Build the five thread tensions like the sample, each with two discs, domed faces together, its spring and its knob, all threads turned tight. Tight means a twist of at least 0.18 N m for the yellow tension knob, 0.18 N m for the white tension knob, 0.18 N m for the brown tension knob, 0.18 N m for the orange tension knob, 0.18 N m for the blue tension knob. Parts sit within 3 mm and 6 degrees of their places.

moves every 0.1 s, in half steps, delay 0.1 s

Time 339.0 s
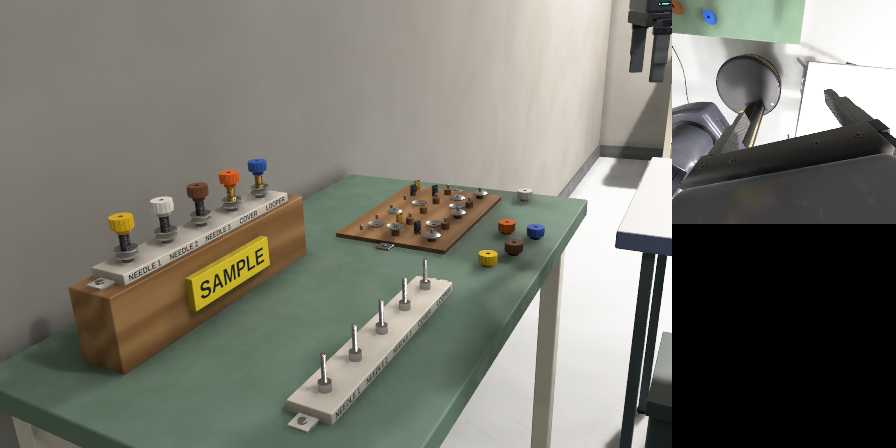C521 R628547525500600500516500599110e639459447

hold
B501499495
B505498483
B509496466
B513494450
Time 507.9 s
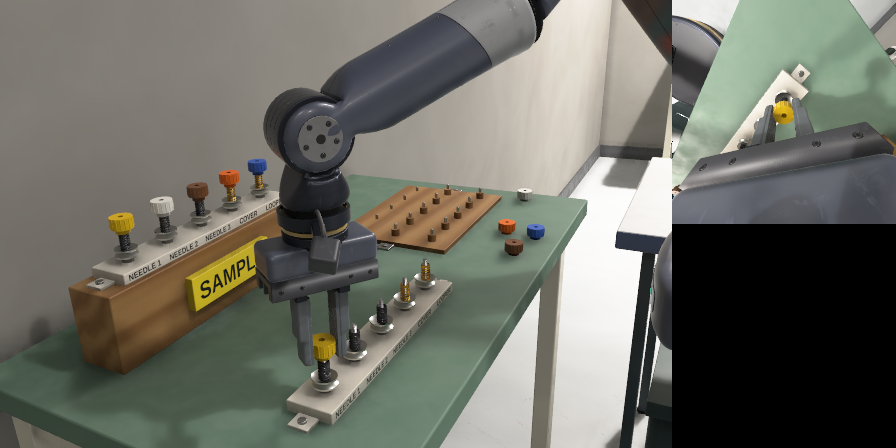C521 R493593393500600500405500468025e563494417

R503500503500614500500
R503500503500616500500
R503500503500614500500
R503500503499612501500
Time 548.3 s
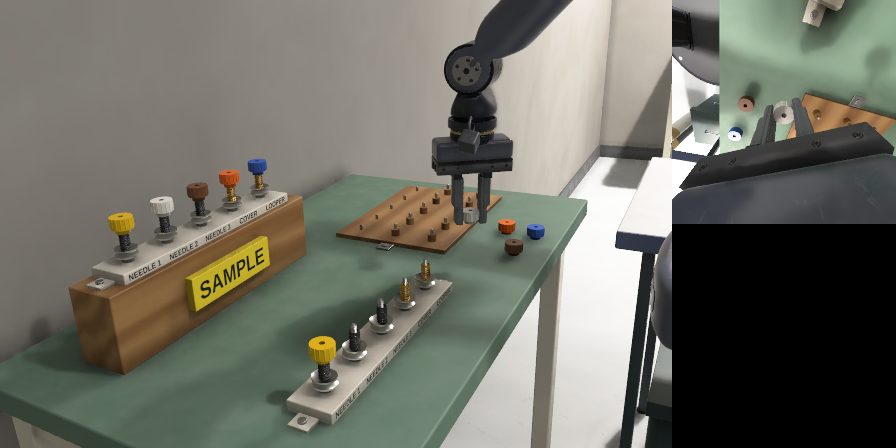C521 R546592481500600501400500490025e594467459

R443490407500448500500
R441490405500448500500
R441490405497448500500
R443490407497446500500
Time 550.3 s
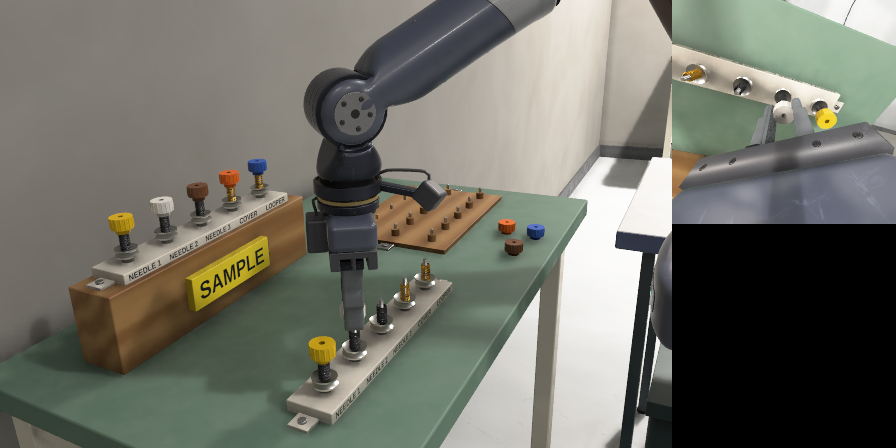C521 R501591407500600500505500400025e569485425

R503504503
R503510503
R503514503
R501510501
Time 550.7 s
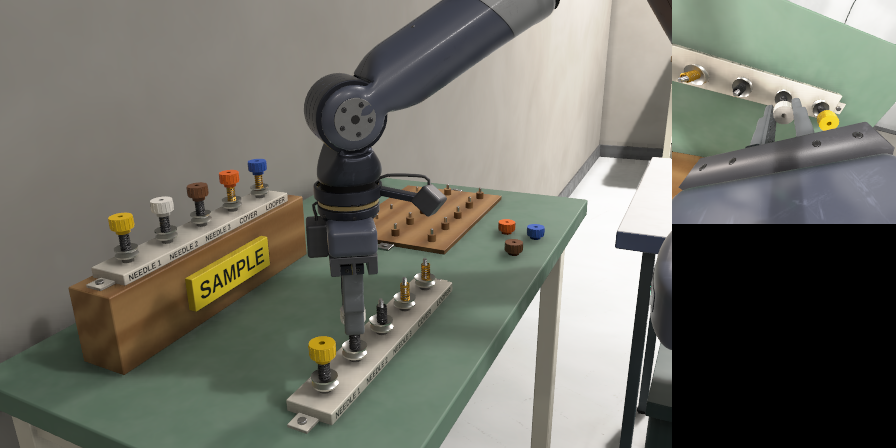C521 R501592407500600500505500400025e569485425

hold
hold
R500502500500546500500
R500502500499594501500
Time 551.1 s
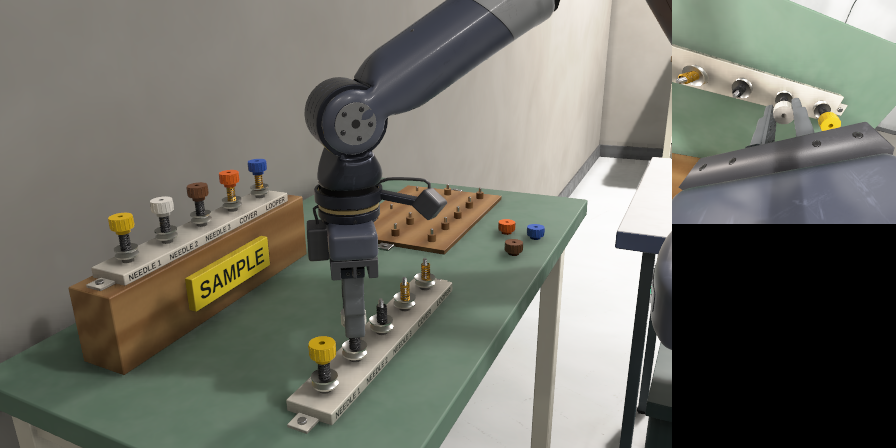C521 R501593407500600500501500400025e568486425

R500502500499612501500
R500502500499612501500
R500502500499612501500
R500502500499616501500
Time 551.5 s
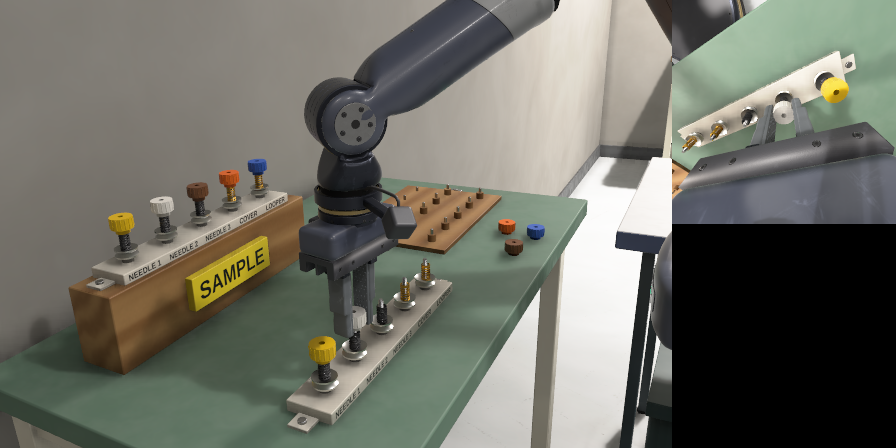C521 R501593407500600501429500430025e568486424

R500502500499616501500
R500502500499614501500
R500502500499612501500
R500502500499614501500
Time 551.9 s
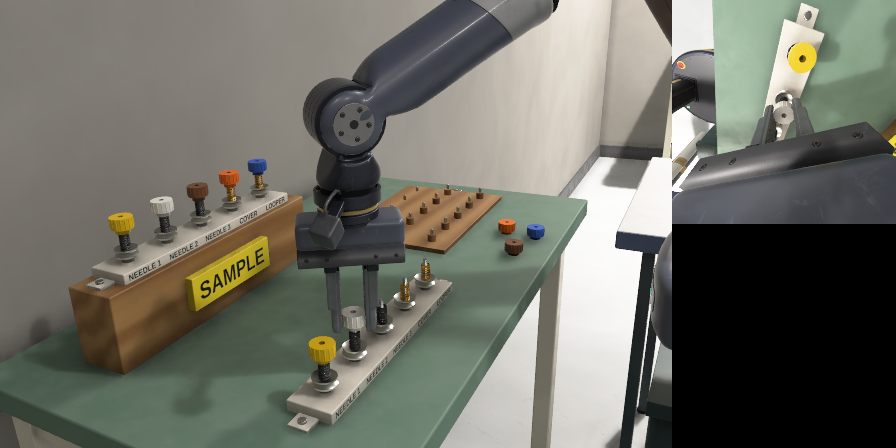C521 R501593407501600501400501507025e568486424

R500502500499616501500
R500502500499614501500
R500502500499612501500
R501502499500614503500
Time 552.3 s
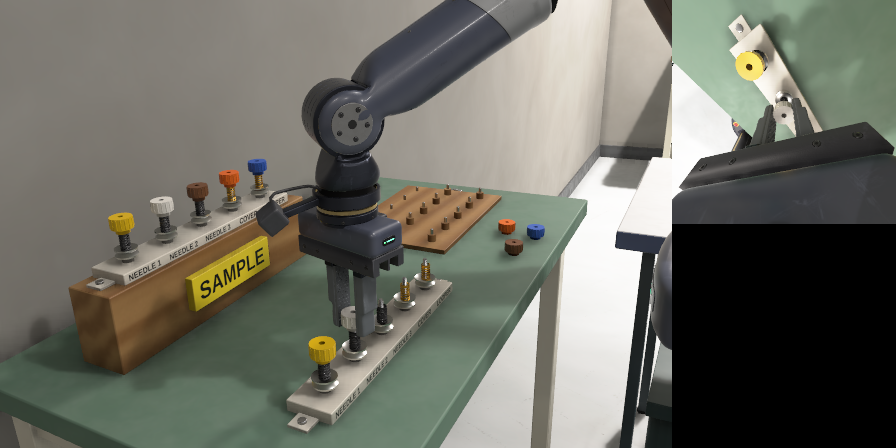C521 R501593407501600500438500579025e568486424

R501502499500614503500
R501500499499616501500
R503500500499614501500
R503500500499614501500
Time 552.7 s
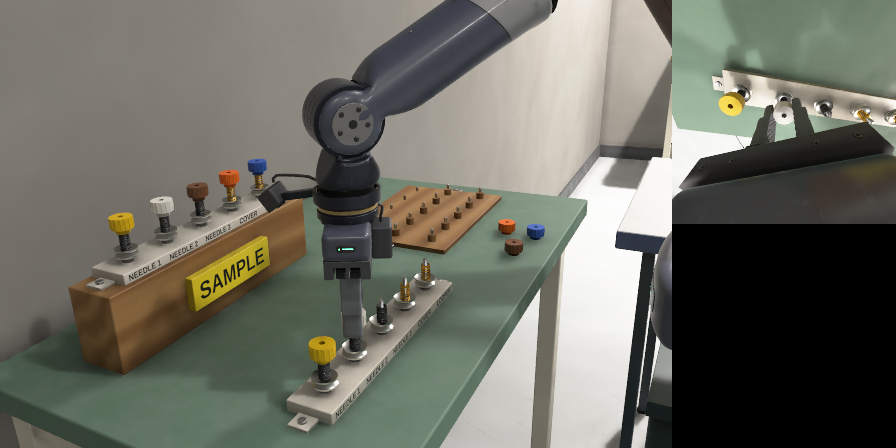C521 R501593407501600500518500598025e568486425

R501500499499614501500
R501500499499614501500
R501500499499614501500
R501500499499614501500
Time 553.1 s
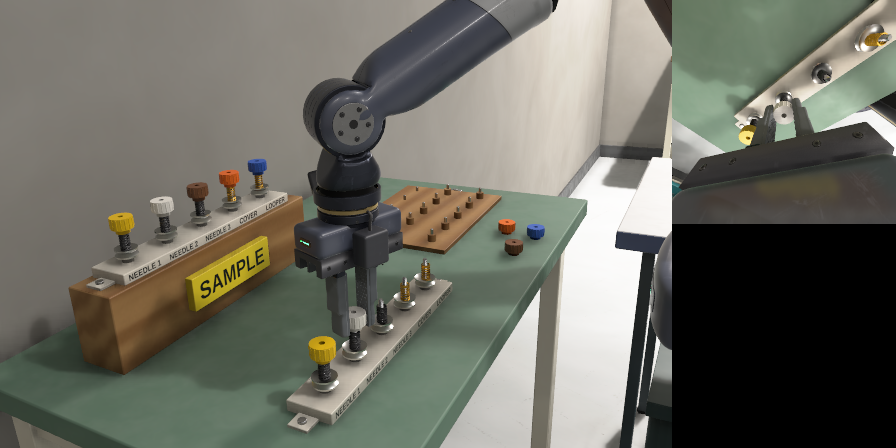C521 R501594407501600500585500553025e568486425

R501500499499614501500
R501500499499614501500
R501500499500614500500
R501500499500614500500
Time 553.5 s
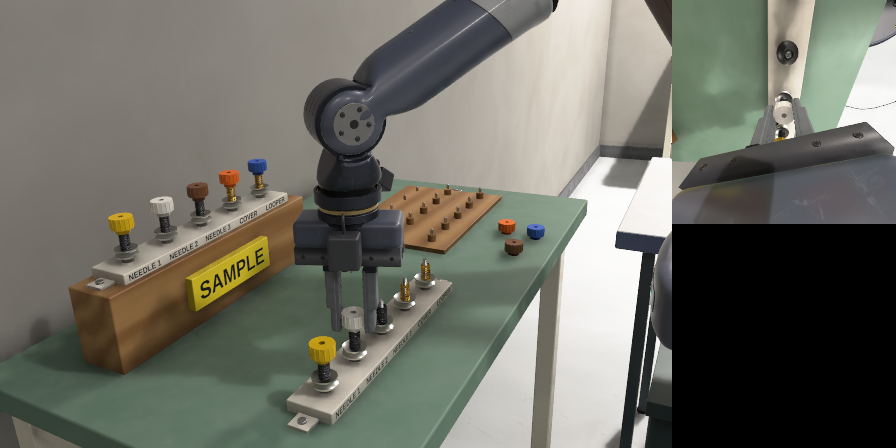C521 R501594407500600500596500473025e568486425

R501500499499616501500
R501500499499606501500
R500500500500566500500
R500500500500526500500
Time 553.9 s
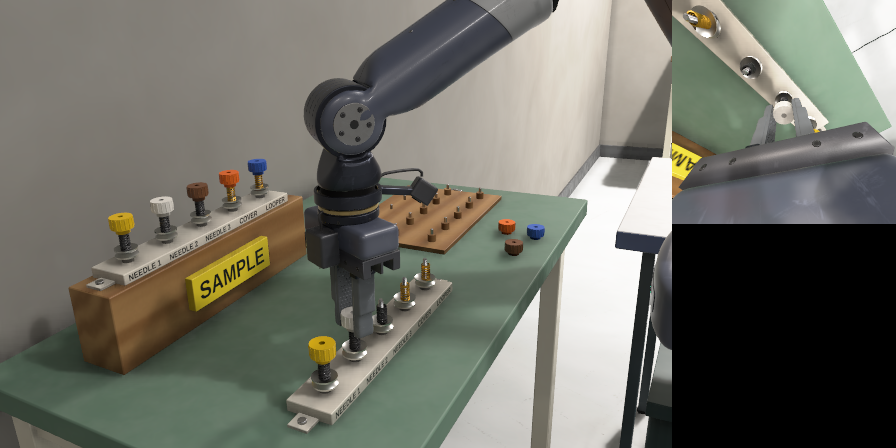C521 R501594407500600500550500413025e568486425

hold
hold
R501500499500500503510
R501500499500500503508
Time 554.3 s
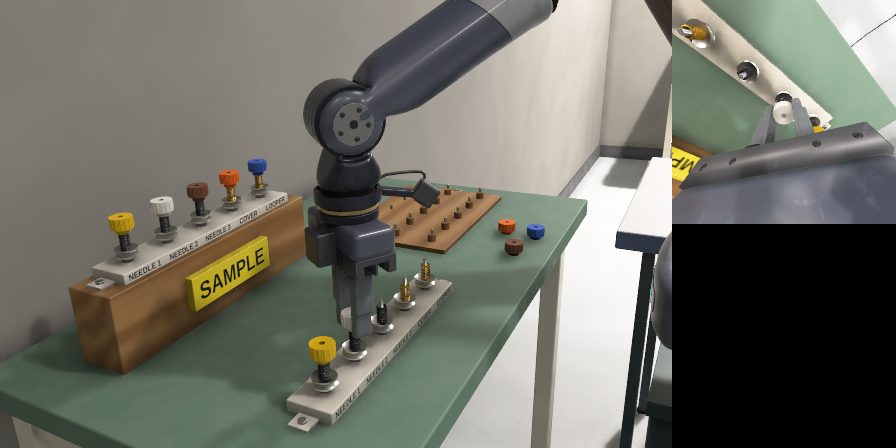C521 R501594407500600500545500411027e568486425

hold
hold
R501498501500494500500
R501498501500454500500
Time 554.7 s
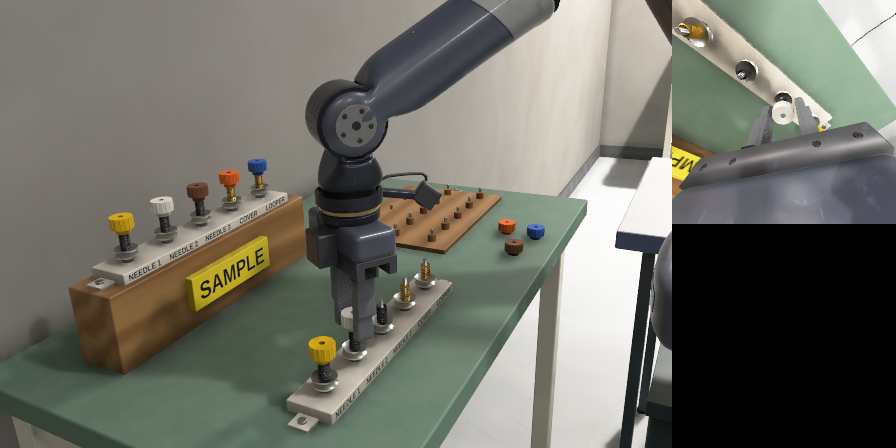C521 R501594407499600500546500411033e568486424

R501498501500412500500
R501498501500392500500
R501498501500388500500
R503498500500388500500
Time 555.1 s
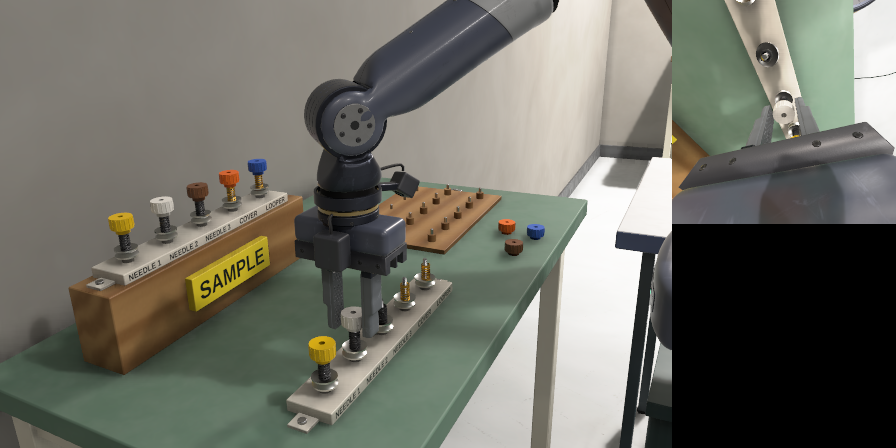C521 R501594407500600500590500456033e568486425

R503498500500388500500
R501498501501388501500
R501498501501386501500
R503498500500386500500
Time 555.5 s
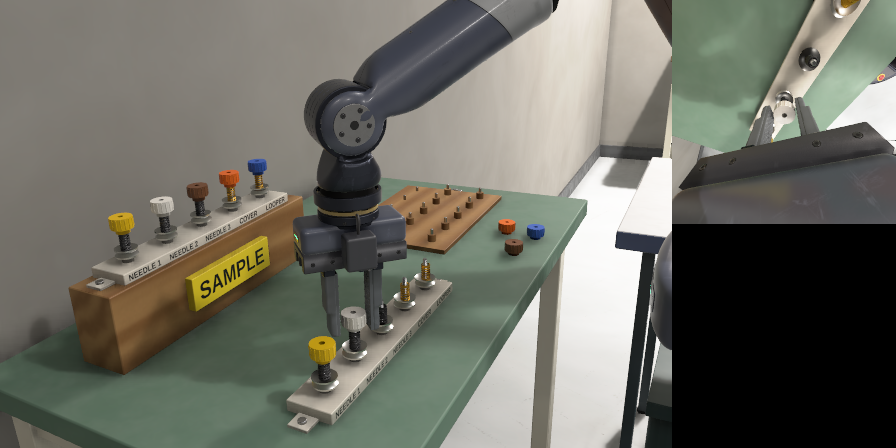C521 R501594407500600500593500537033e568486425

R503498500501388499500
R501498501500388500500
R501498501500386500500
R501498501500388500500
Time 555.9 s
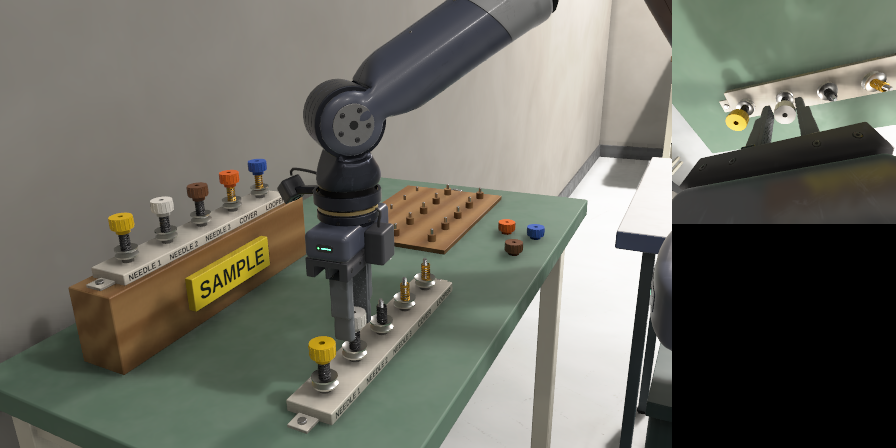C521 R501594407500600500535500594033e568486425

R501498501500388500500
R501498501500388500500
R501498501501386501500
R503498500501386501500
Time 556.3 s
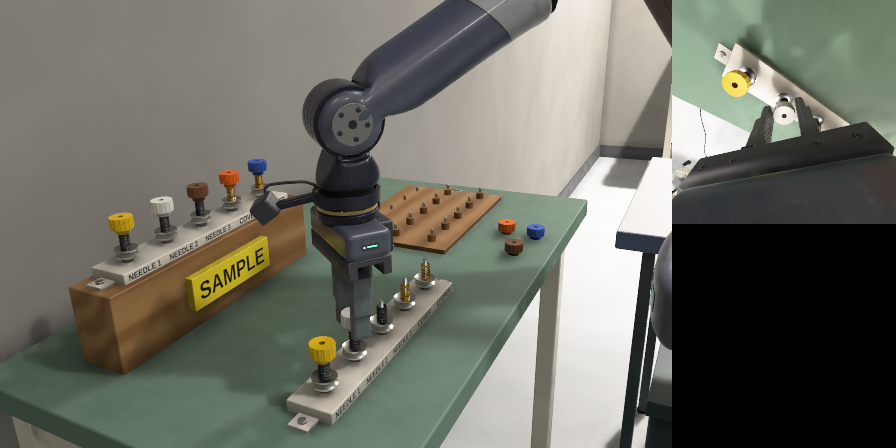C521 R501594407500600500454500589033e568486425

R503498500500388500500
R501498501500386500500
R501498501500386500500
R501498501500388500500
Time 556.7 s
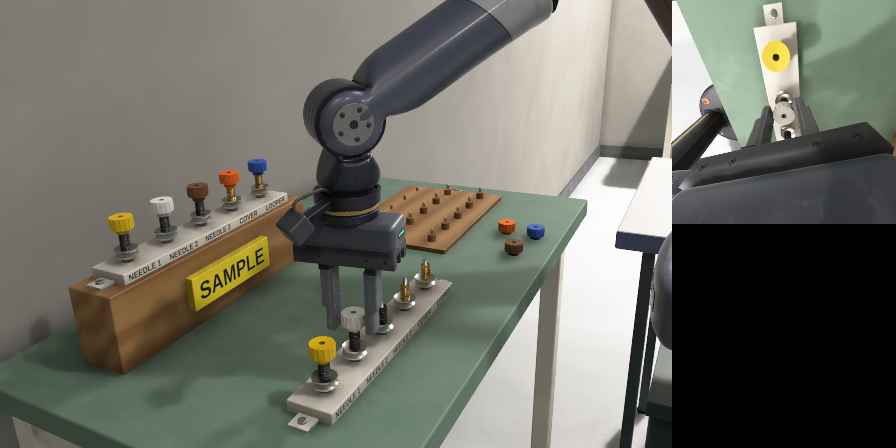C521 R501594407500600500403500524033e568486425

R501498501501390501500
R501498501501386501500
R503498500500394500500
R503498500500434500500
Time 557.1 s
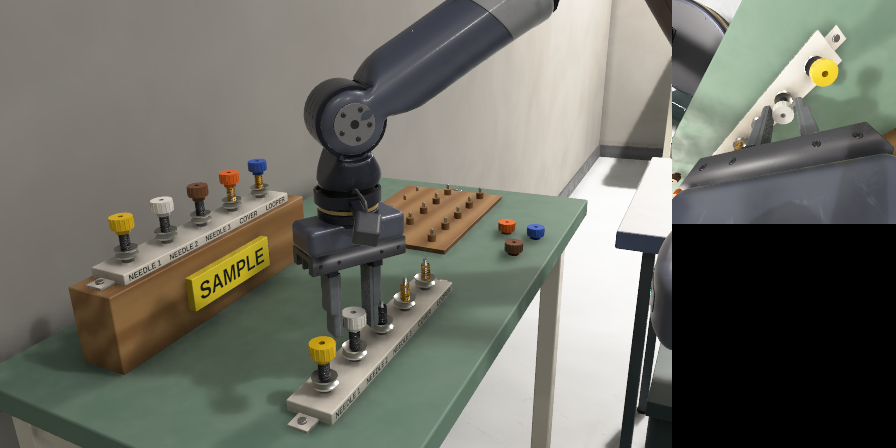C521 R501593407500600500417500445033e568486424

hold
R501498501
R501498501500500500486
hold
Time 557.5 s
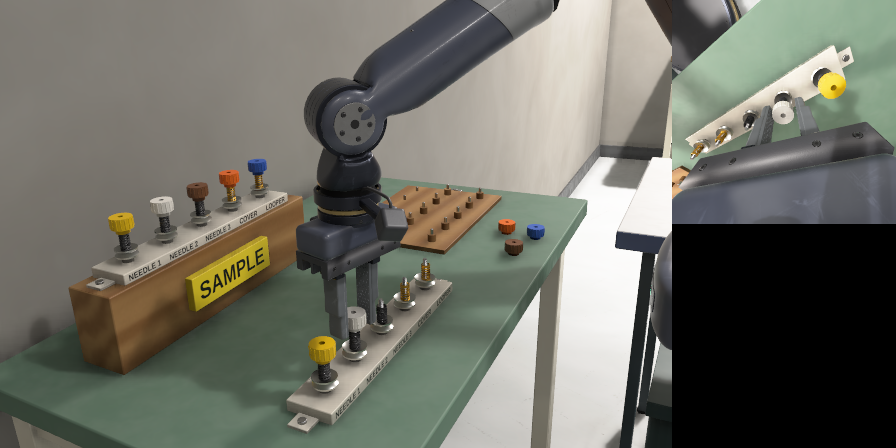C521 R501593407500600500429500430033e568486424

hold
hold
hold
R500498500500500500493
R500498500500500500504
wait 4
R500498500499546501500
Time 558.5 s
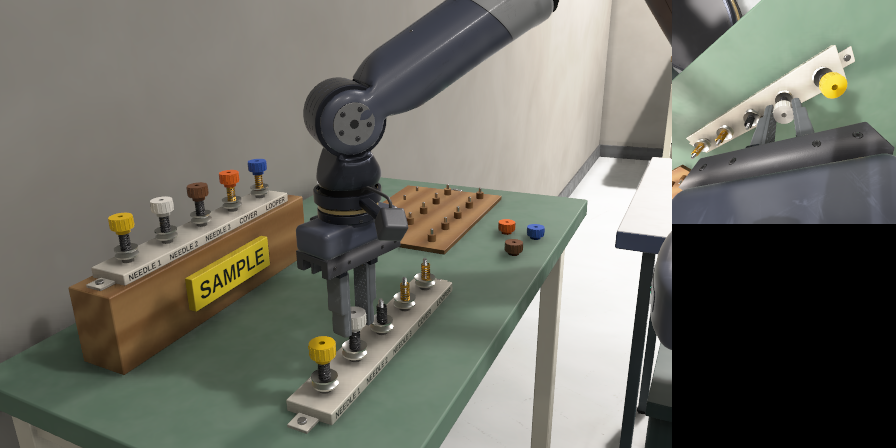C521 R501593407500600500429500430025e568486425

R500500500499594501500
R500498500500612500500
R501498499499612501500
R501498499499614501500
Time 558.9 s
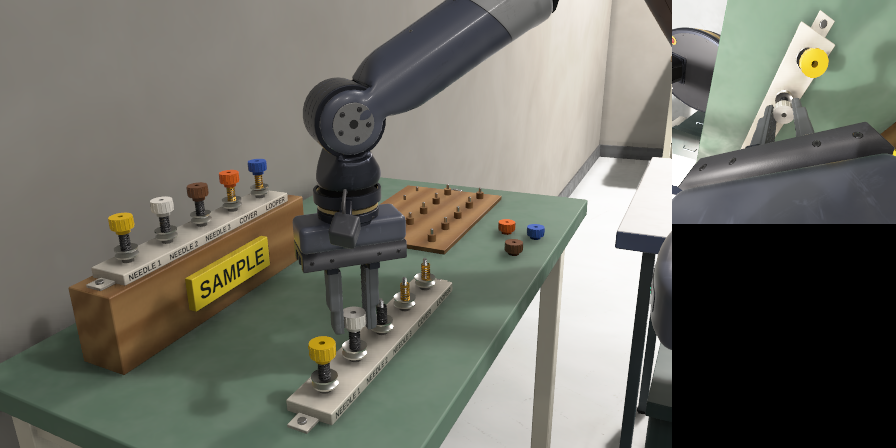C521 R501593407500600500401501486025e568486425

R500500500499614501500
R500500500499612501500
R500500500499614501500
R500500500499614501500
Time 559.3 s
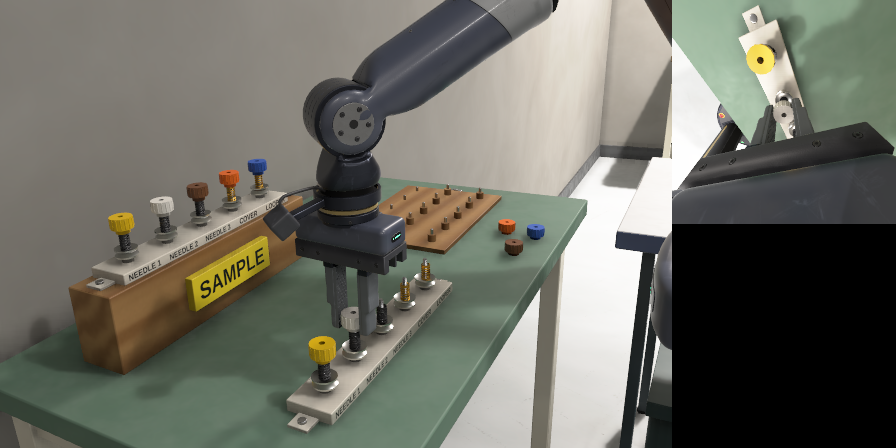C521 R501593407501600500423500564025e568486425

R500498500499614501500
R500498500499614501500
R500500500499612501500
R500500500501614501500
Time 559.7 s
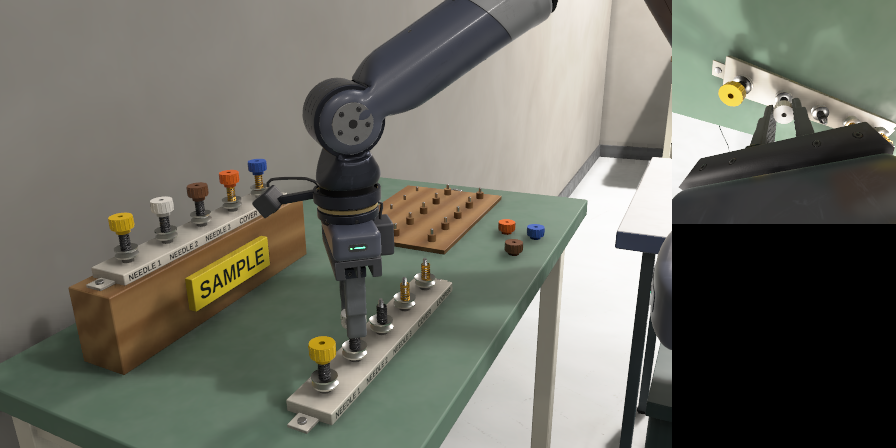C521 R501593407501600500497500600025e568486425

R500500500501614501500
R500498500499614501500
R500498500499612501500
R500498500499612501500
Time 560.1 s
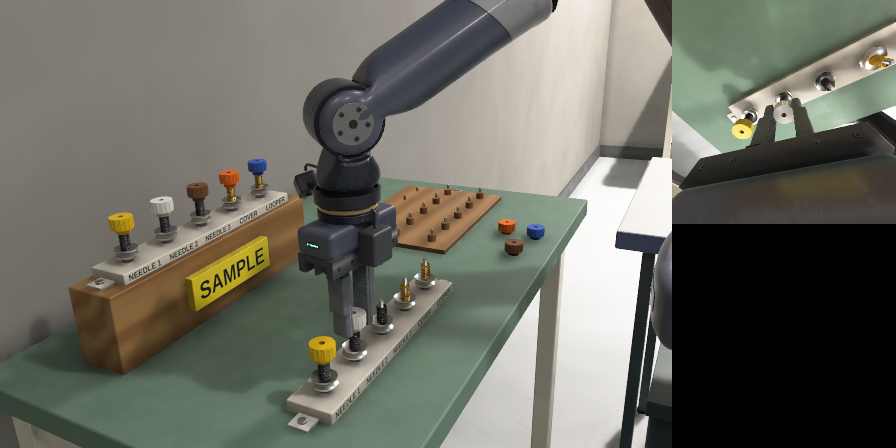C521 R501593407501600500572500569025e568486425

R500498500499612501500
R500498500500614500500
R500498500499614501500
R500498500500612503500
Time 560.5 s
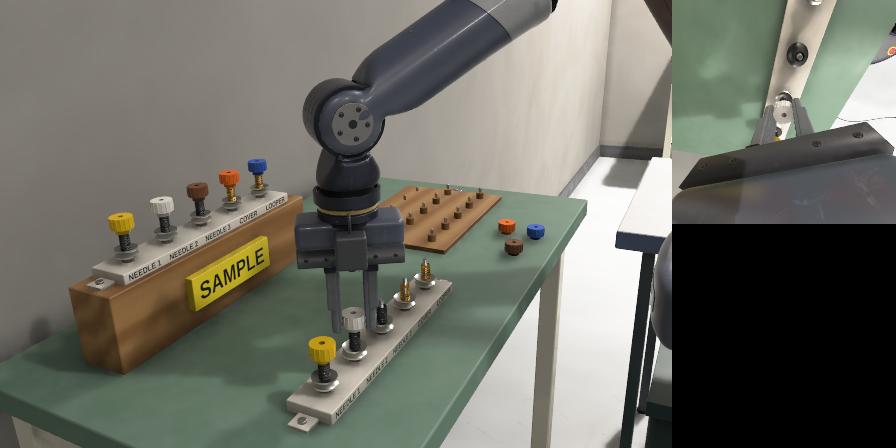C521 R501594407501600500600499493025e568486425

R500498500501614501500
R500498500499612501500
R500498500499606501500
R500498500500566500500
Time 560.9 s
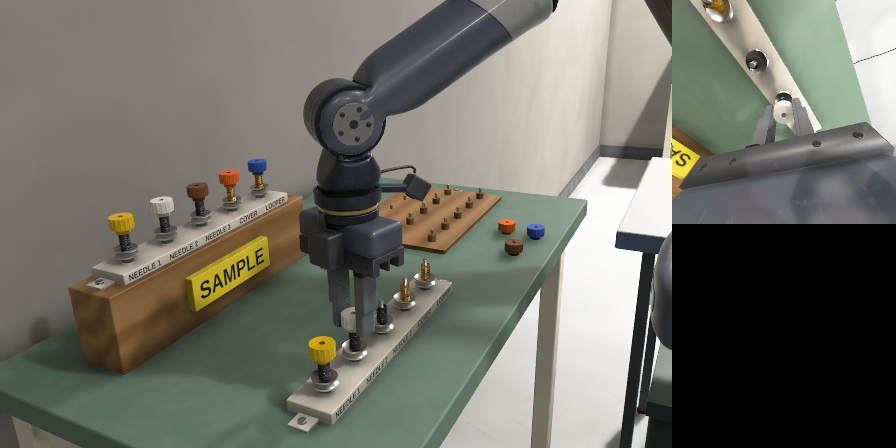C521 R501594407500600500562500421025e568486425

R500498500501524501500
hold
hold
R500498500499500501510
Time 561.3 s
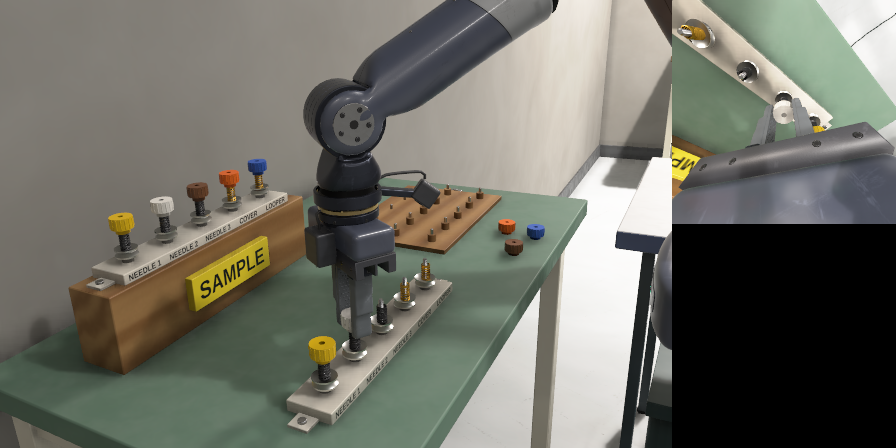C521 R501594407500600500545500411025e568486425

R500498500499500501508
hold
hold
R504498501501492501500
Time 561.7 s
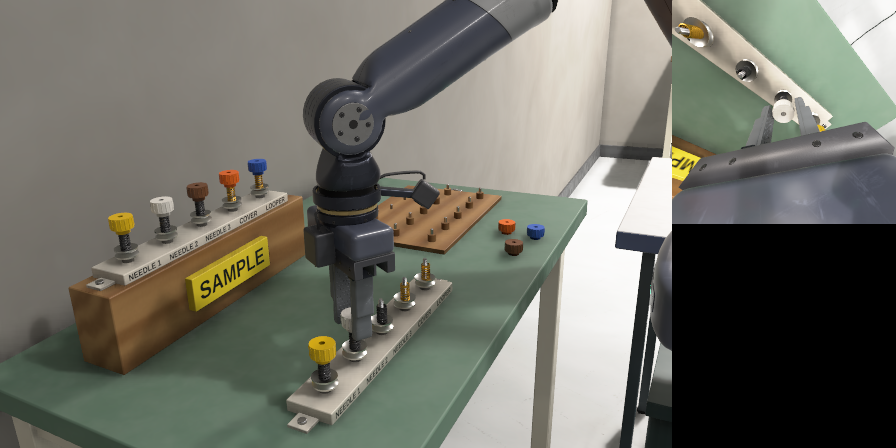C521 R501594407500600499545500411033e568486425

R503500500501452501500
R503500500500412500500
R501498501501392499500
R503498503500388500500
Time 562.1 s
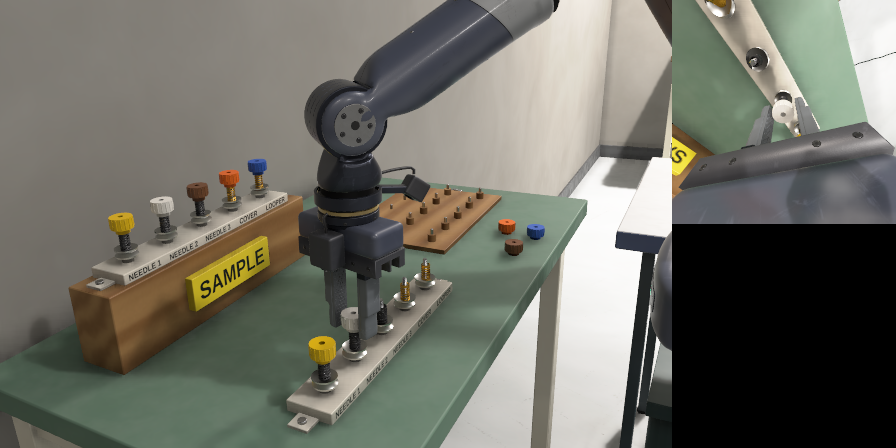C521 R501594407500600500578500438033e568486425

R503498500500386500500
R501498501500386500500
R501498501500388500500
R501498501500388500500
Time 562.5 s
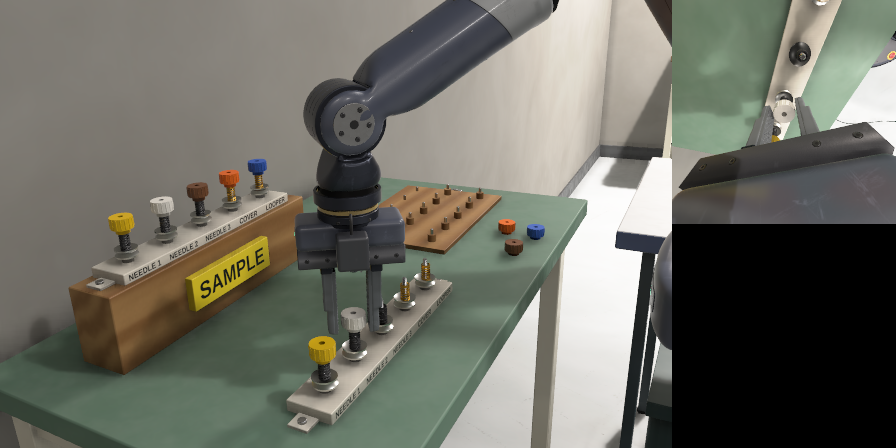C521 R501594407500600500599500517033e568486425

R503498500500386500500
R503498500500388500500
R501500501500388500500
R501498501501388501500
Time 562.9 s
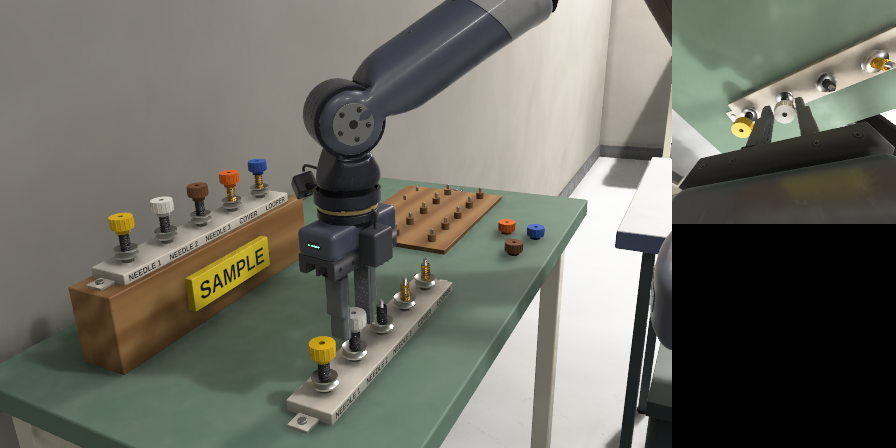C521 R501594407500600500554500584033e568486425

R501498501501388501500
R503498500500388500500
R501500501500386500500
R501498501500388500500
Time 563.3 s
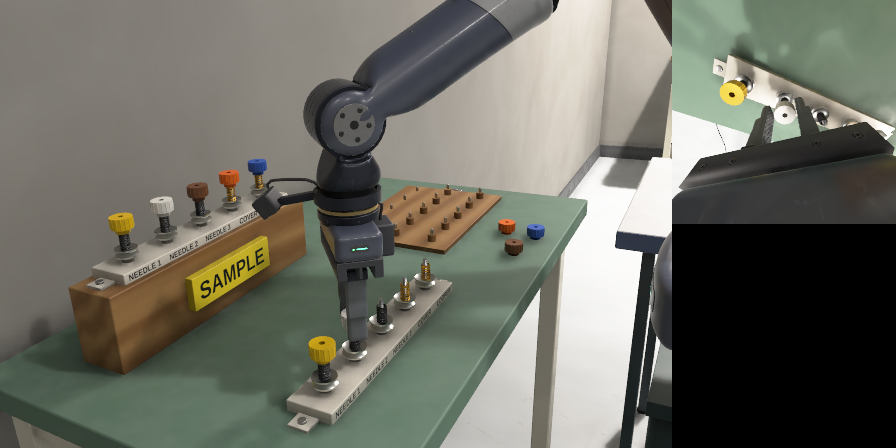C521 R501594407500600500473500596033e568486425

R501498501500388500500
R501498501500386500500
R501498501501388501500
R503498500501388501500
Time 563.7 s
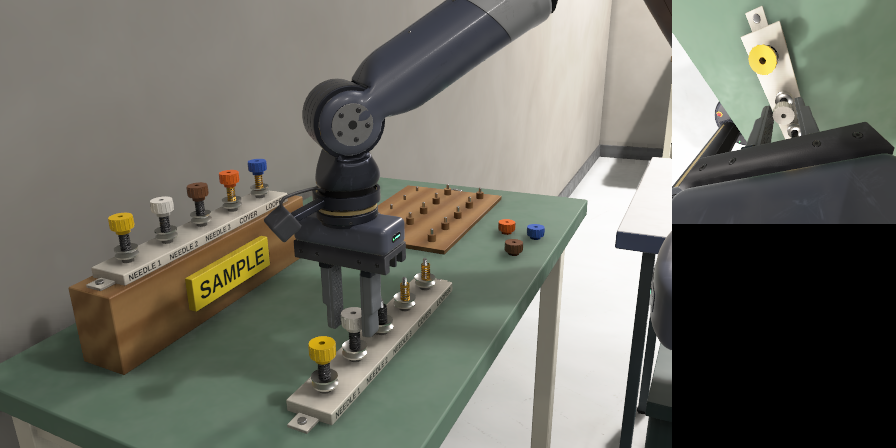C521 R501594407500600500410500544033e568486425

R503498500500388500500
R501498501500390500500
R501498501501388501500
R503498500501394501500
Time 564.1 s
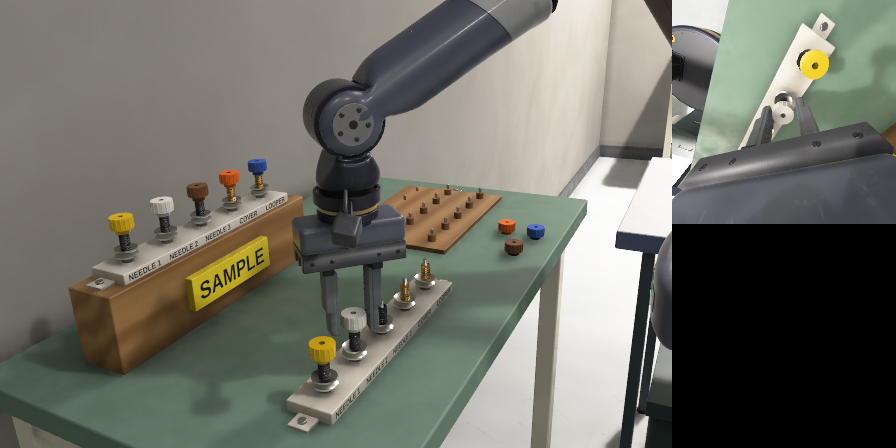C521 R501594407500600500407500463033e568486425

R503498500500434500500
R503498503500476500500
hold
R501498501500500500486
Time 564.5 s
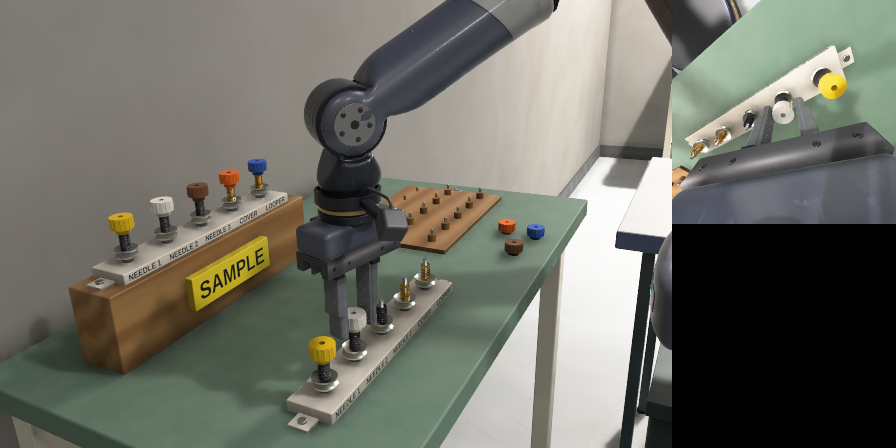C521 R501594407500600500429500429033e568486425

hold
hold
hold
hold
R501500499500502500493
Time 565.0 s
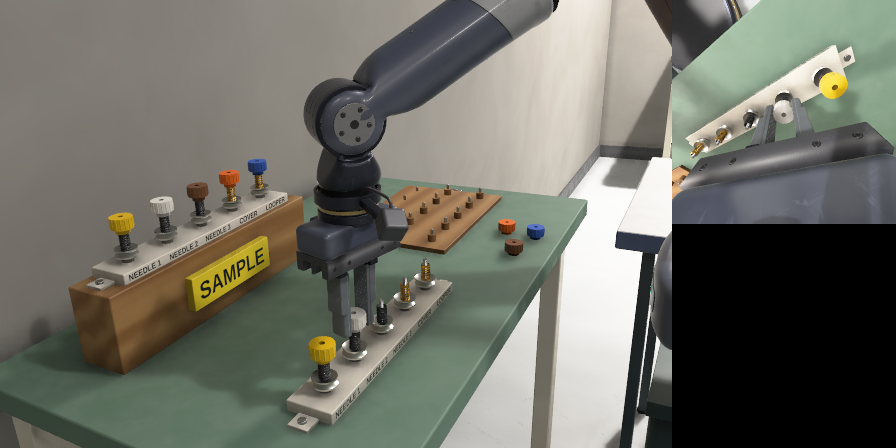C521 R501593407500600500429500430025e568486425

R501500499500502500504
hold
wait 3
R500500500499546501500
R500500500499592501500
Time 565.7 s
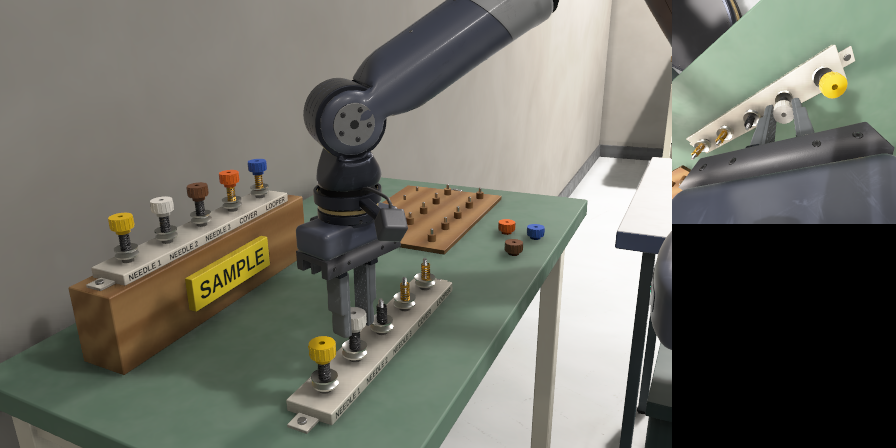C521 R501593407500600500429500430025e568486424

R501500499499612501500
R501500499499612501500
R501500499499614501500
R501500499499614501500
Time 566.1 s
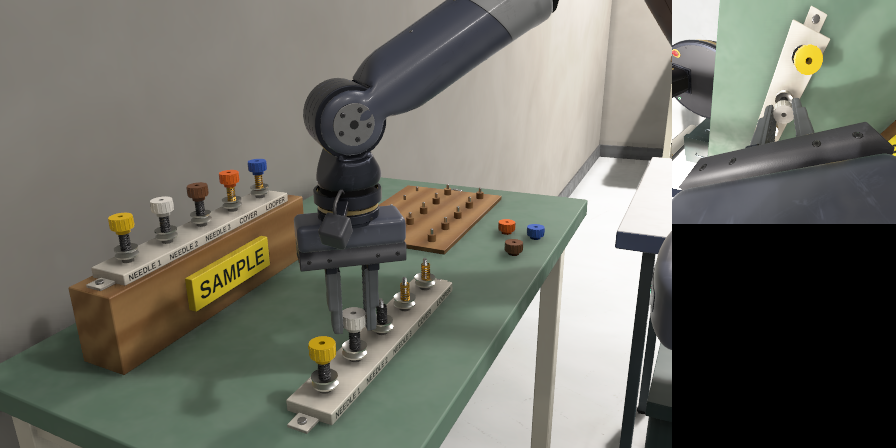C521 R501594407500600500400500496025e568486424

R500500500499614501500
R500500500499616501500
R500500500499614501500
R500500500499614501500
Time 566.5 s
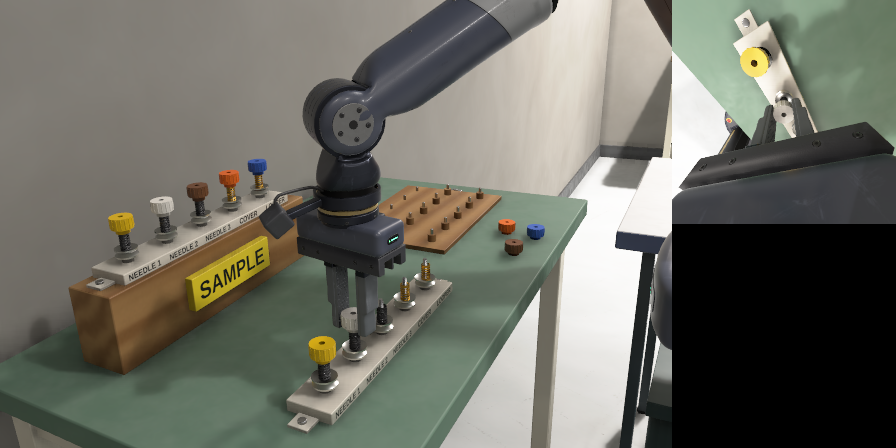C521 R501594407501600500431500572025e568486425

R500500500500614503500
R500500500500614503500
R500500500500614500500
R500500500500614500500
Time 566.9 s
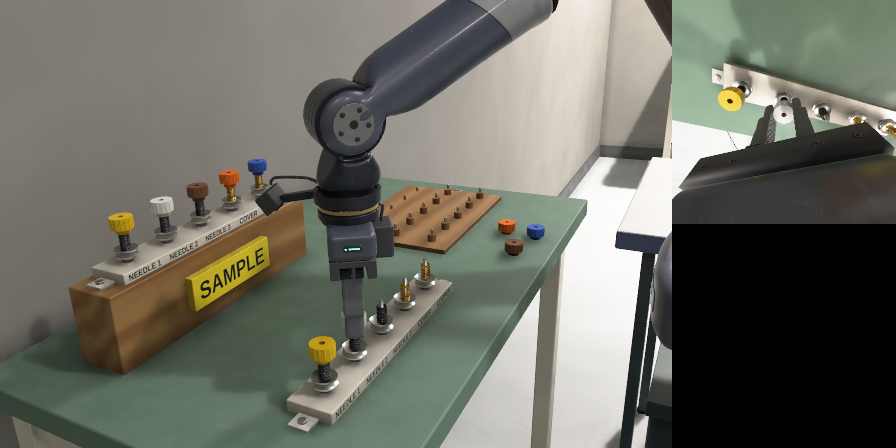C521 R501594407501600500507500600025e568486425

R500500500499614501500
R500500500499614501500
R500500500499614501500
R500500500499614501500
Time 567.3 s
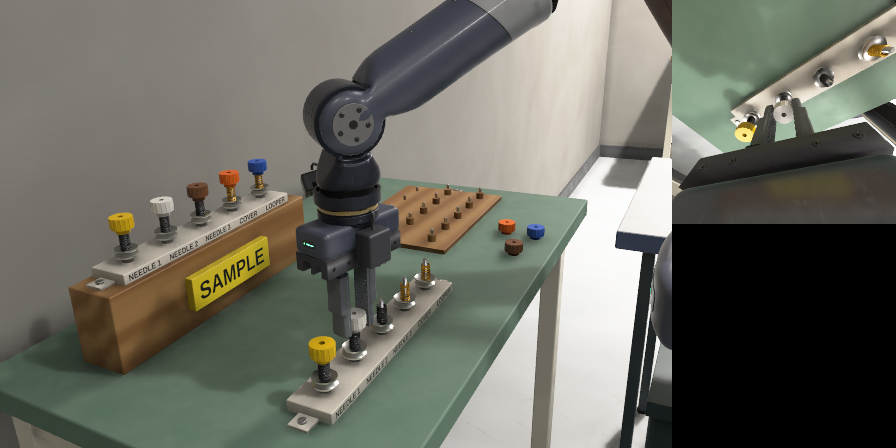C521 R501594407501600500579500562025e568486425

R500500500499614501500
R500500500499616501500
R500500500500614500500
R500500500500612500500
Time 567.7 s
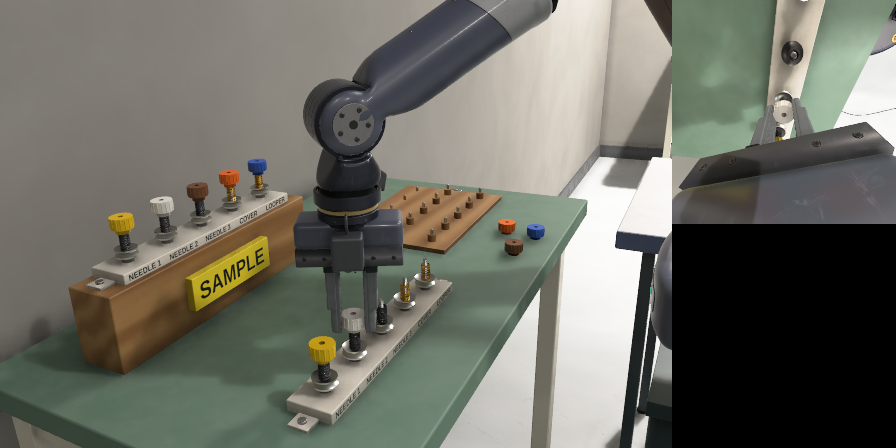C521 R501594407501600500598499482025e568486425

R500500500500612503500
R500500500501606501500
R500500500500566500500
R500500500499526501500
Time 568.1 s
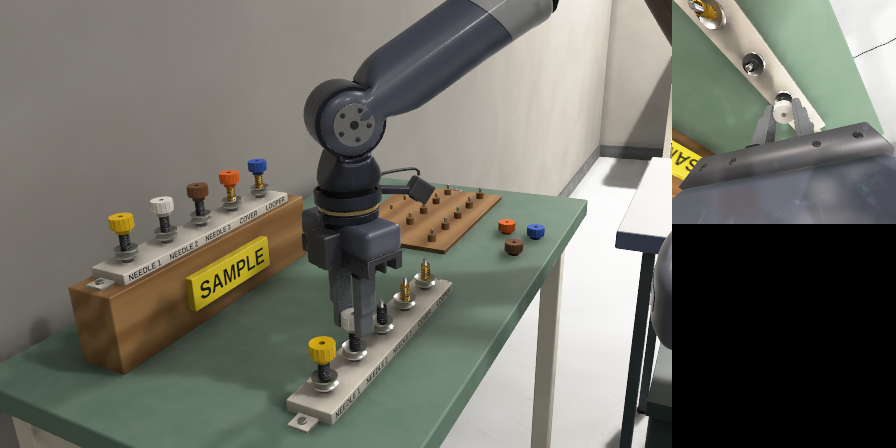C521 R501594407500600500555500416025e568486425

hold
hold
R500500500499500501510
R500500500500500500508
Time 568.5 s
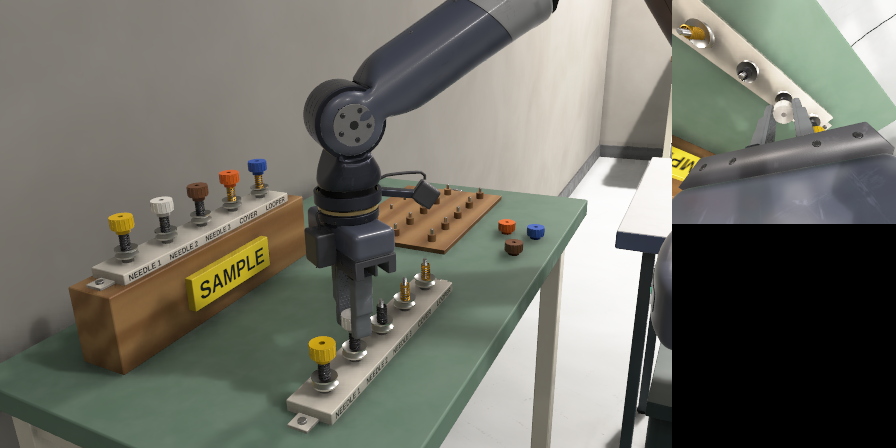C521 R501594407500600500545500411025e568486425

hold
hold
R504498501499492501500
R503498500499454501500
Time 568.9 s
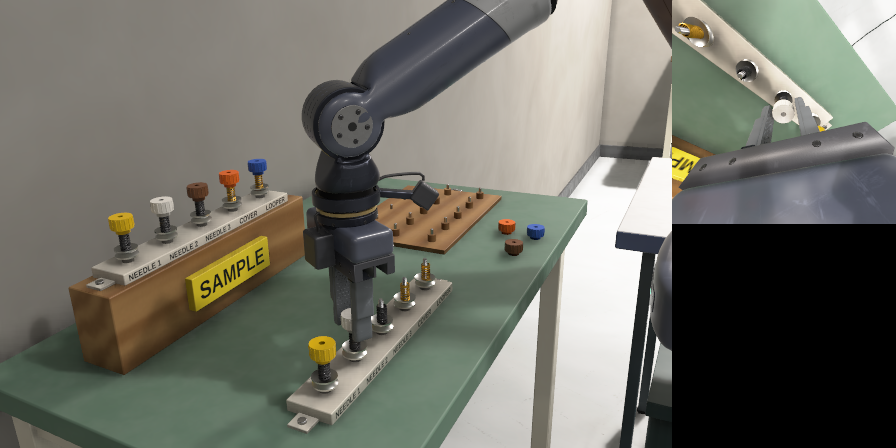C521 R501594407500600500545500411033e568486424

R501498501500412500500
R501498501501390501500
R501498501500388500500
R503498500500386500500
